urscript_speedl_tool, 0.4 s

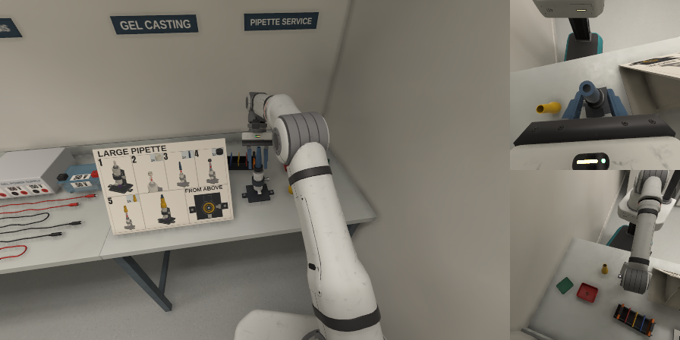R 11 512 586, 1 83 -56, -100 0 -2, 45. Camera 670, 0 67 74, 100 0 0

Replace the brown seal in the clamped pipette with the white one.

speedl(in_tool([0.000, 0.001, 0.001, 0.28, 0.00, -0.40]), a=5)
rq_move(151)
